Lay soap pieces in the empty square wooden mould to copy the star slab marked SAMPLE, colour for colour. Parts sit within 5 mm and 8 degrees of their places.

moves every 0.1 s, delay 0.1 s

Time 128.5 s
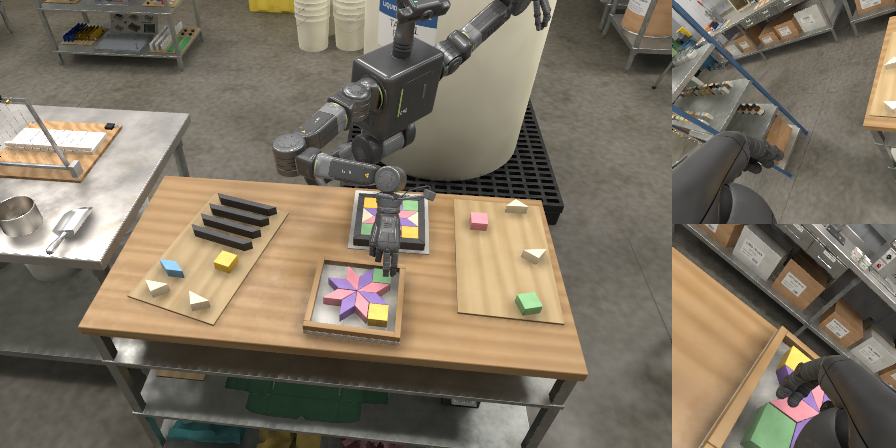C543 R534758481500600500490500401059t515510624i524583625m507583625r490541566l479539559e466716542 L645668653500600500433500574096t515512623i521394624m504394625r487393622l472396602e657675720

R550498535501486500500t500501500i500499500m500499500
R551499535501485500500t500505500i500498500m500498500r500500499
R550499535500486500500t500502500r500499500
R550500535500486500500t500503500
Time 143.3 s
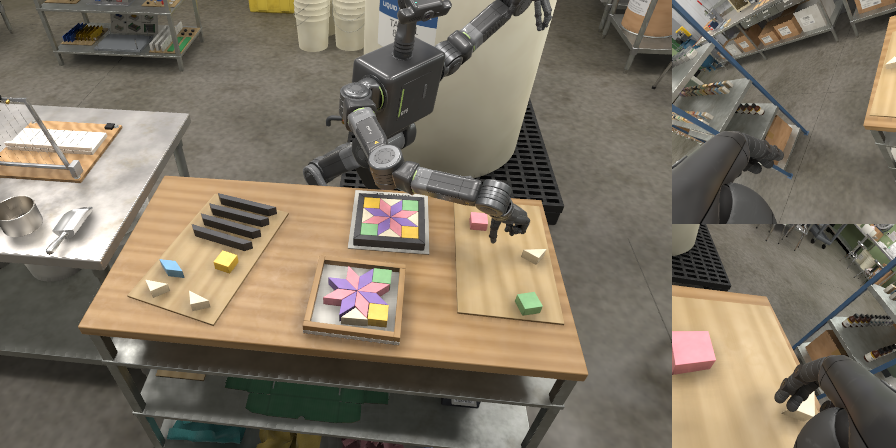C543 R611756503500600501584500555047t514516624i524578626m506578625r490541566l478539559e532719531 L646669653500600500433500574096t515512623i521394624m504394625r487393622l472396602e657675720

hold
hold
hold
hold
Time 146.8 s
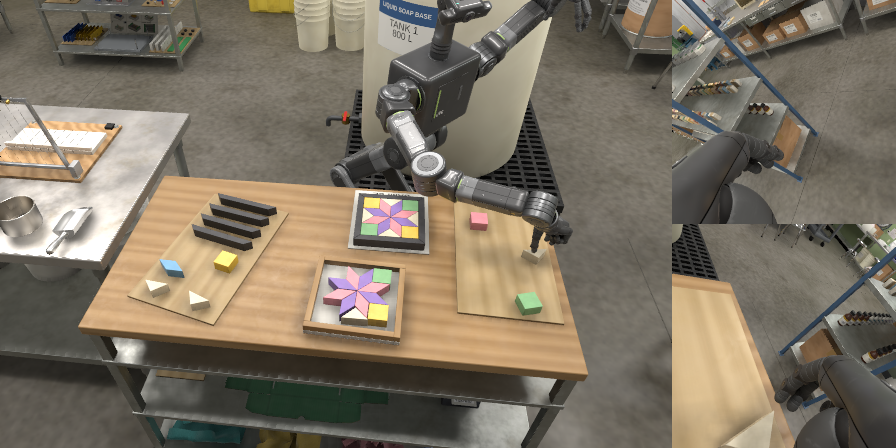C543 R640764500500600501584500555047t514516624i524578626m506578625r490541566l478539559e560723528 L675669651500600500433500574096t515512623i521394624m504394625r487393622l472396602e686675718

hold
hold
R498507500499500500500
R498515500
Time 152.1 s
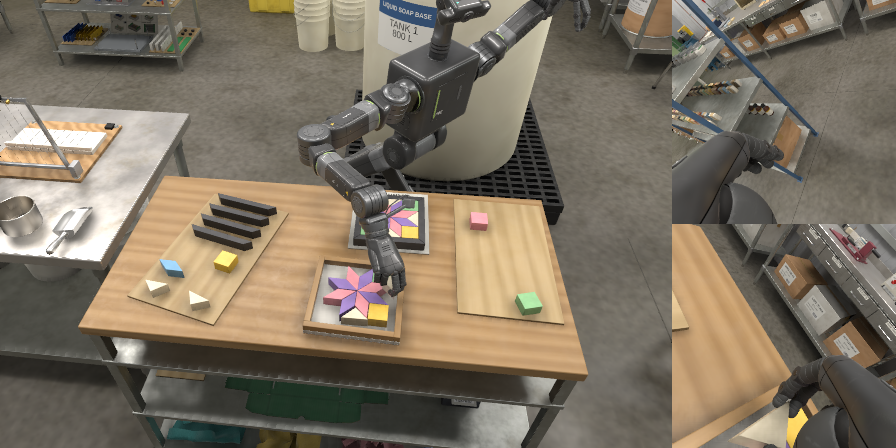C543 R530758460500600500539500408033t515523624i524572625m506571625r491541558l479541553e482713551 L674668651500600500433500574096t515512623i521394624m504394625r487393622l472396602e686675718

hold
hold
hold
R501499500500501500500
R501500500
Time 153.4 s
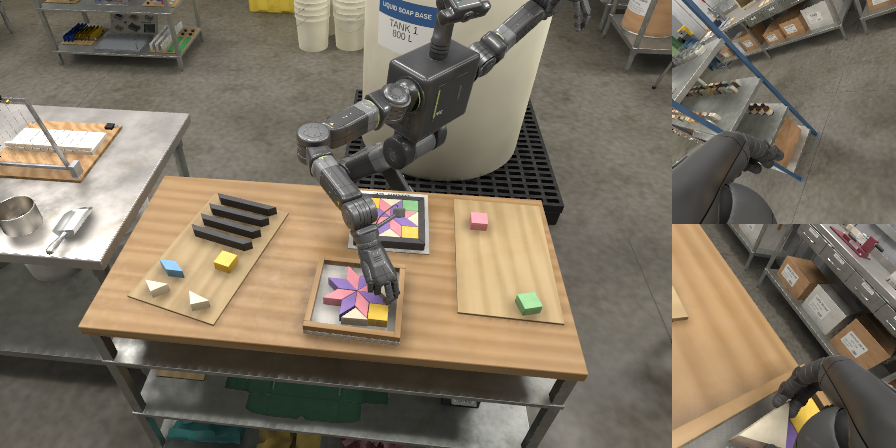C543 R527764460506600502539499408033t515523624i524572625m506571625r491541558l479541553e481713551 L674668651500600500433500574096t515512623i521394624m504394625r487393622l472396602e686675718

Rt500502500i500499500r500501500
Rt500499500i500501500m500501500r500499500
Rt500499500i500501500r500499500
Rt500498500i500502500m500502500
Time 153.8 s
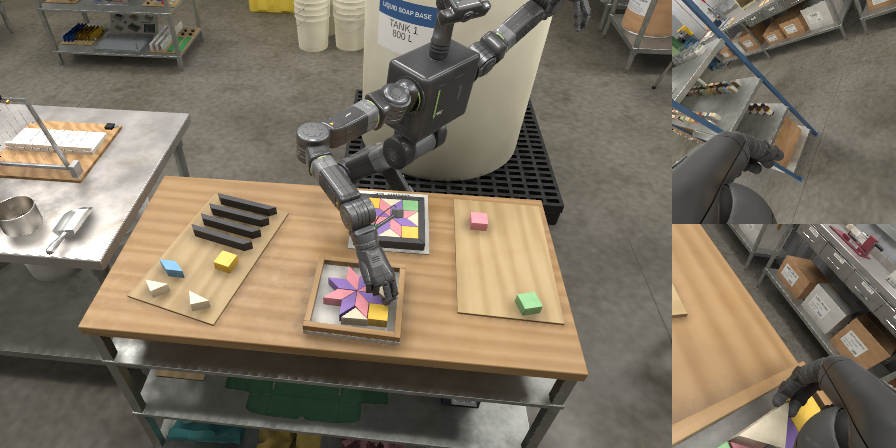C543 R526765460506600502539499408035t515522624i525573625m506572625r490541558l479541553e481713552 L674668651500600500433500574096t515512623i521394624m504394625r487393622l472396602e686675718

Rt500497500i500503500m500503500
Rt500496500i500504500m500505500
Rt500496500i499503500r500500502l500499502
Rr500498503
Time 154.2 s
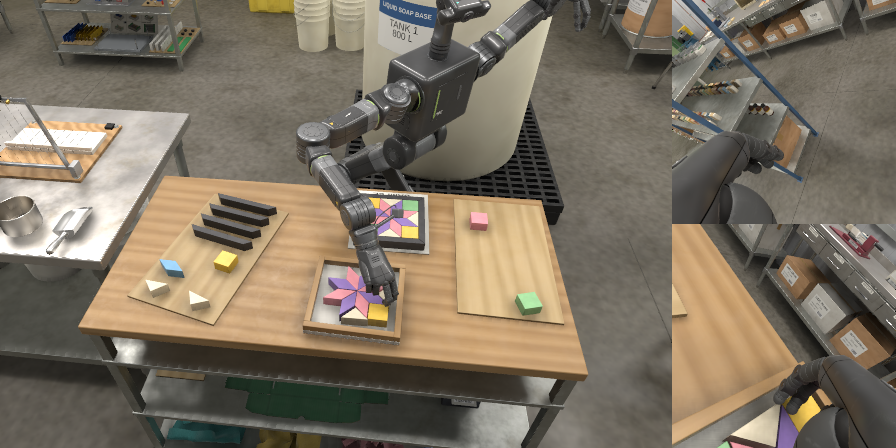C543 R526765460506600502539499408042t515519624i525577625m506576625r490541558l479541553e481713552 L674668651500600500433500574096t515512623i521394624m504394625r487393622l472396602e686675718

Rr500499506l501498503
Rl501498503
hold
Rt500499500r500500502l500500502
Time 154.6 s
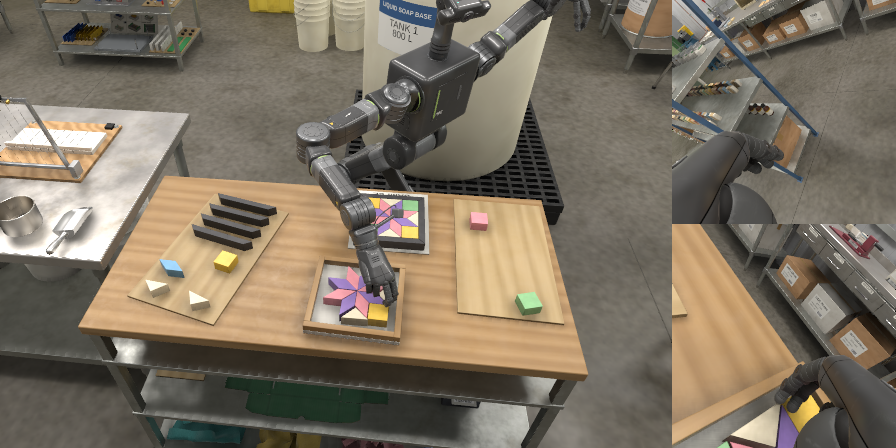C543 R526765460506600502539499408045t515517624i524577625m506577625r490540564l479538557e481713552 L674668651500600500433500574096t515512623i521394624m504394625r487393622l472396602e686675718

hold
Rr500501501l500500501
Rl500500501
Rm501501500l500500501
hold
R503499500
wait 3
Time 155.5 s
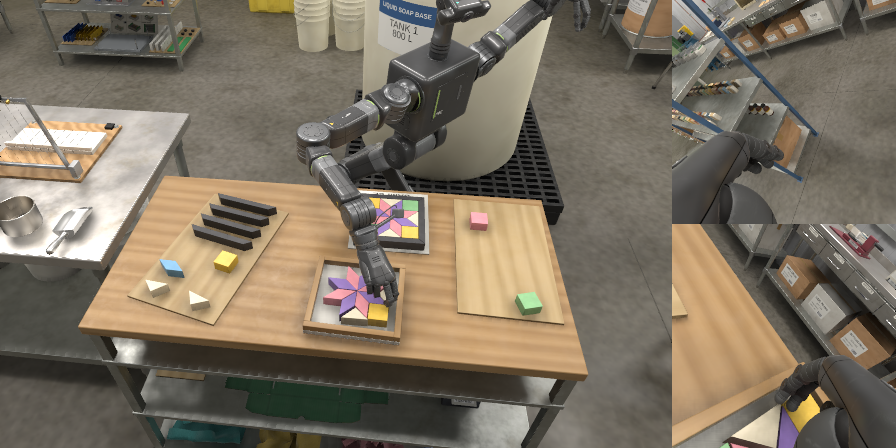C543 R527765460506600502539499408046t515516624i524577625m507578625r490540566l479539559e481713552 L674668651500600500433500574096t515512623i521394624m504394625r487393622l472396602e686675718

R508486501
R518475500500501500500
R537475500500502500500
R553485499500503501500t500497500i500503500m500503500
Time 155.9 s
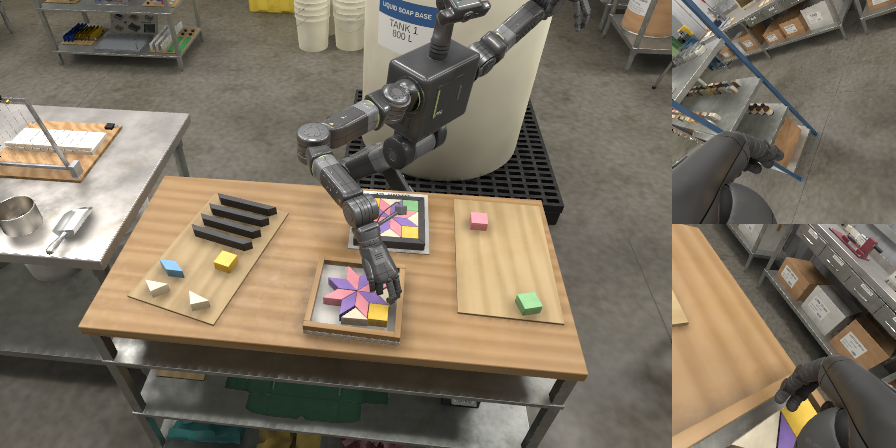C543 R529761460506600502539499408046t515516624i524577625m507578625r490540566l479539559e482713551 L674668651500600500433500574096t515512623i521394624m504394625r487393622l472396602e686675718

R563494499500504502500t500493500i500507500m500506500
R565498499500505502500e531506474
R565499499500505501500
R564498499499505501500
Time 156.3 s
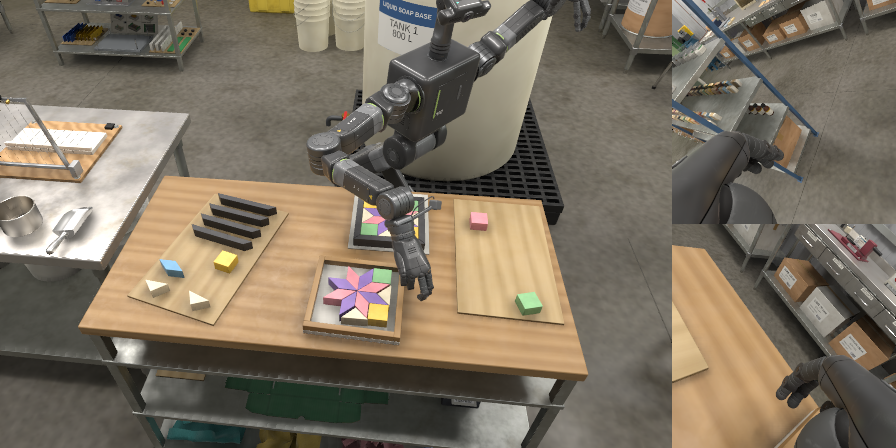C543 R553757460504600502533500406058t514510624i524584625m507583625r490540566l479539559e494717540 L674668651500600500433500574096t515512623i521394624m504394625r487393622l472396602e686675718

R564499499499505501500
R565499499499505502500
R565499499500505502500
R565499500500504501500
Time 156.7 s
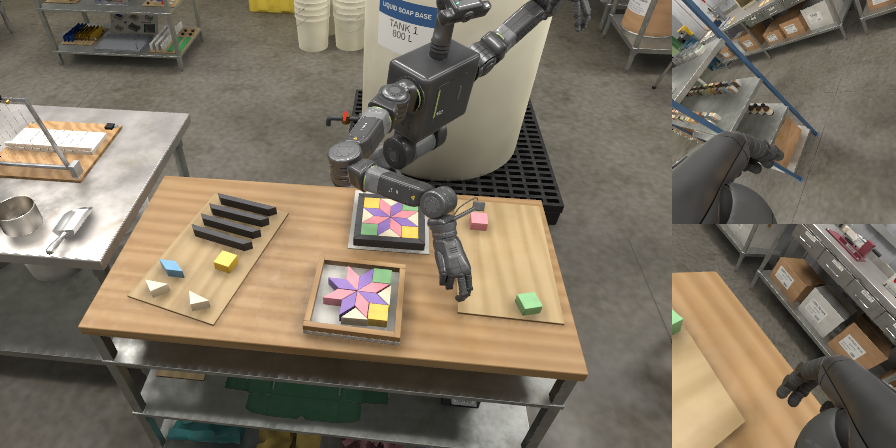C543 R574757459503600501528500404059t514509624i524584625m507584625r490540566l479539559e507718533 L674668651500600500433500574096t515512623i521394624m504394625r487393622l472396602e686675718

R564499500499504501500
R563500500499505501500e557498488
R563500499499505502500
R562501499499505501500
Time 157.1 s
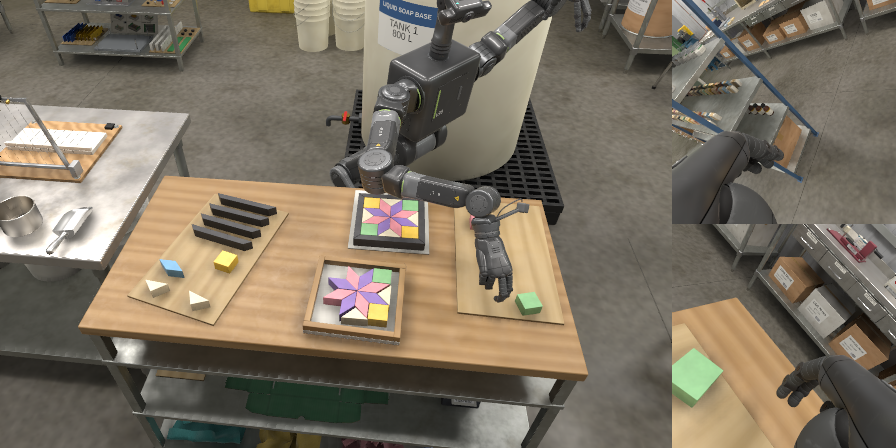C543 R598757458502600501522500402059t514509624i524584625m507584625r490540566l479539559e527719527 L675669651500600500433500574096t515512623i521394624m504394625r487393622l472396602e686675718

R555507500499504501500
R545514500
R526518500
R511518500500501500500
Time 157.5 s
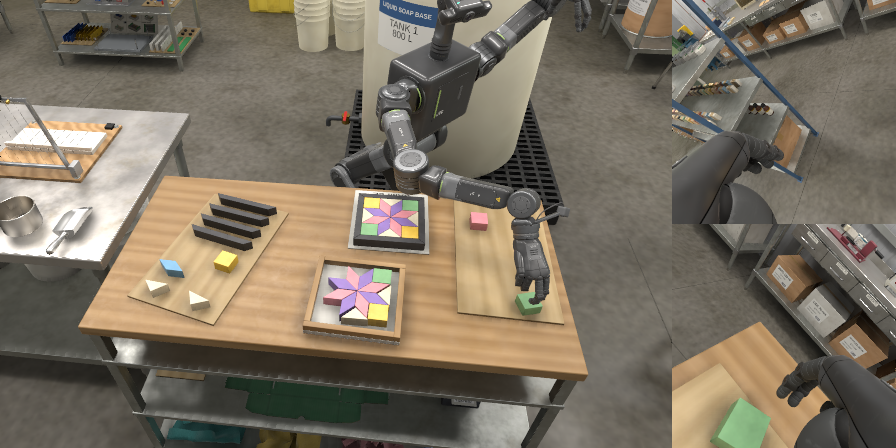C543 R620760458500600500517500401059t514509624i524584625m507584625r490540566l479539559e550719526 L675669651500600500433500574096t515512623i521394624m504394625r487393622l472396602e686675718

R501511500
R499504501
hold
hold
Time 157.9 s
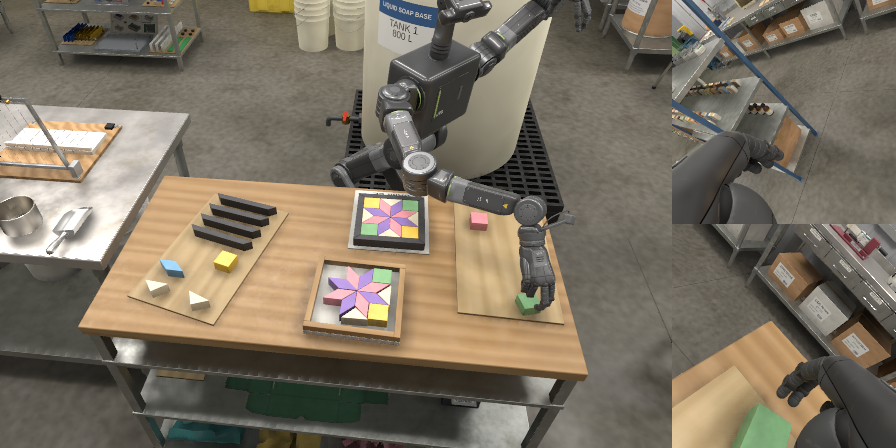C543 R623765458500600500516500401059t514509624i524584625m507584625r490540566l479539559e553721527 L675669651500600500433500574096t515512623i521394624m504394625r487393622l472396602e686675718

hold
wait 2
R497498500
hold
hold
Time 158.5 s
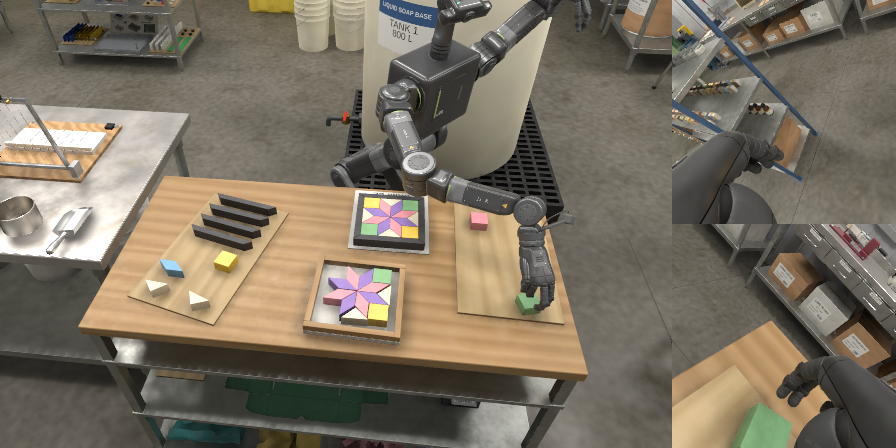C543 R623765458500600500516500401059t514509624i524584625m507584625r490540566l479539559e553721527 L675669651500600500433500574096t515512623i521394624m504394625r487393622l472396602e686675718

R499499501
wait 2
R499507501500499500500
R499514501
R499517501
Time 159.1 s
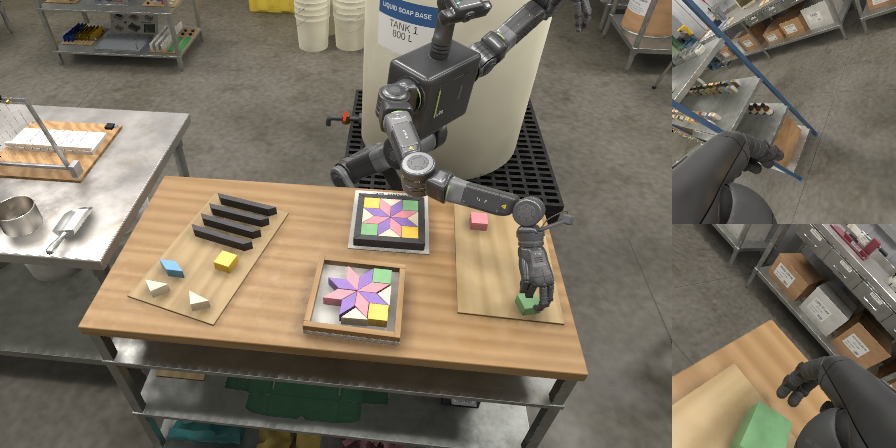C543 R622767458500600500516500401059t514509624i524584625m507584625r490540566l479539559e553722527 L675669651500600500433500574096t515512623i521394624m504394625r487393622l472396602e686675718

R499512501
R499507501
hold
hold
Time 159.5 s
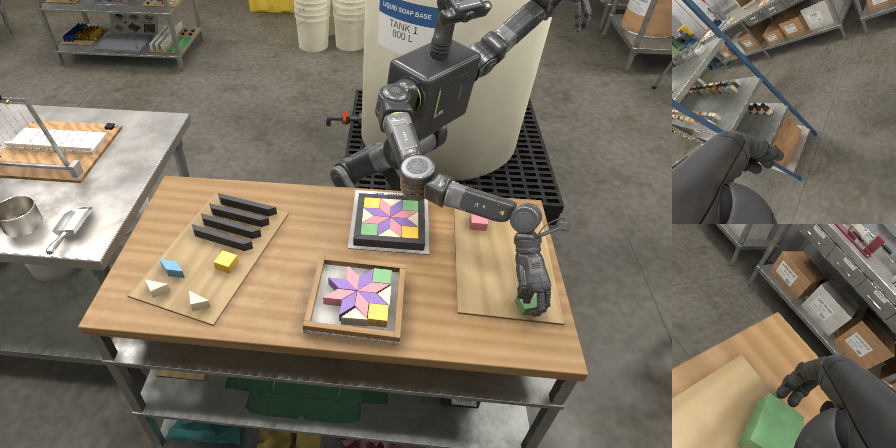C543 R622771458500600500517500401059t514509624i524584625m507584625r490540566l479539559e552724527 L675669651500600500433500574096t515512623i521394624m504394625r487393622l472396602e686675718

Rt501505500i500497500m500497500
Rt501510500i500491500m500492500
Rt500503500i500499500m500499500
Rt500506500i500498500m500498500r500500499
Rt500510499i500496500m499496500r500500497l501501498
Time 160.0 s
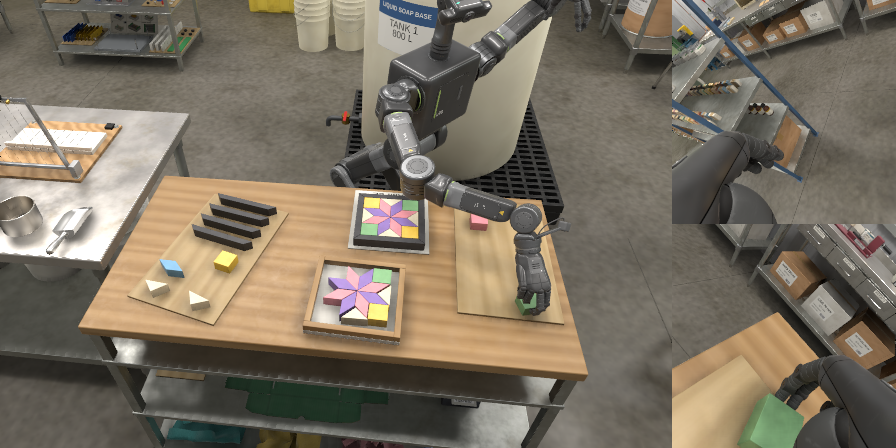C543 R622771458500600500517500401049t515515624i524580625m507580625r490540566l479539559e552724527 L675669651500600500433500574096t515512623i521394624m504394625r487393622l472396602e686675718

Rt501512498i500494499m499494499
Rr500500497l501500497
Rt501511499i499494500m500493499r500500497l500500498
Ri499494500m500494499l500500498
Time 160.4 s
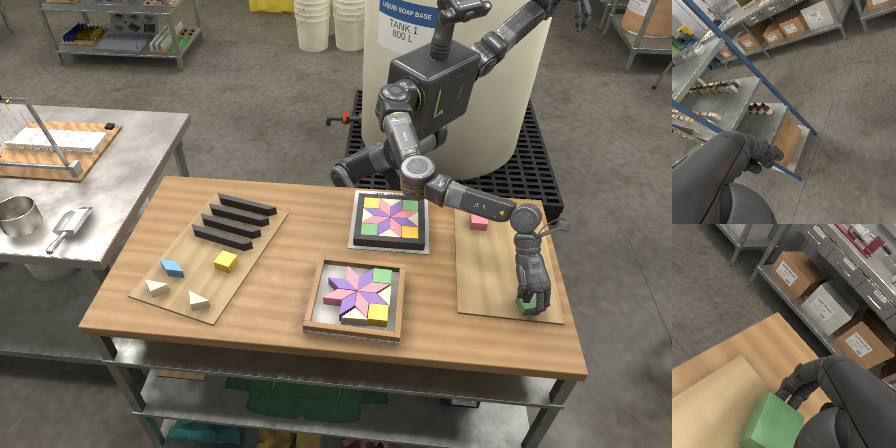C543 R622771458500600500517500401045t515518624i524578625m506578625r491540562l479539556e552724527 L675669651500600500433500574096t515512623i521394624m504394625r487393622l472396602e686675718

Rr499500497l500500498
Rt500511498l500501498
Rr500501497l500501498
hold
Rr500501498l500501498
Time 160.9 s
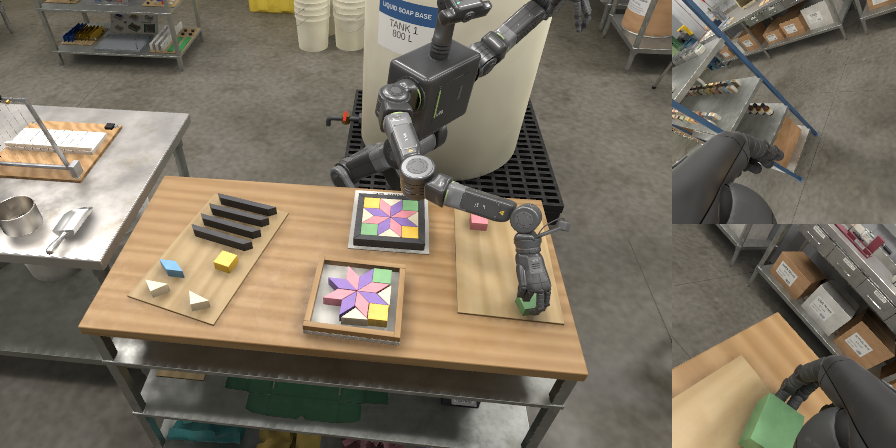C543 R622771458500600500517500401045t515518624i523578626m506578625r490541558l479540553e552724527 L675669651500600500433500574096t515512623i521394624m504394625r487393622l472396602e686675718

R499493501
R499483501
R496471499r500501499l500501499e497485498
R489461498e492480497
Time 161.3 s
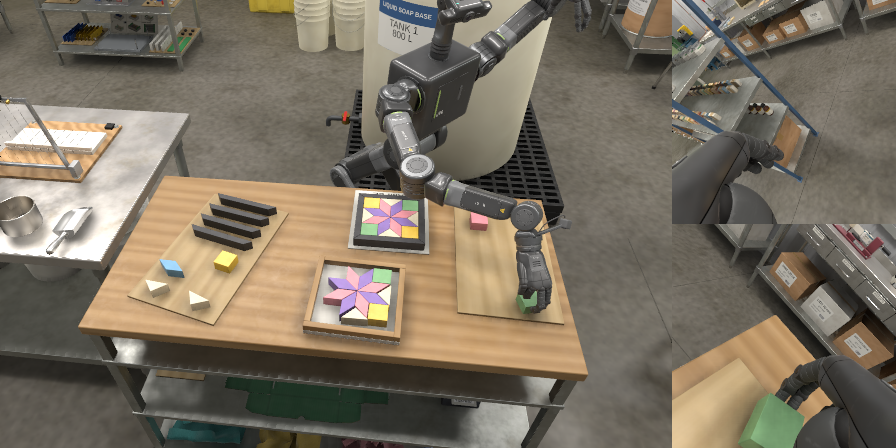C543 R622768458500600500517500401045t515518624i523578626m506578625r490541557l478541551e552724527 L675669651500600500433500574096t515512623i521394624m504394625r487393622l472396602e686675718

R476462495500503500500
R461471491500506500500
R449484487500509500500
R444493485500510500500
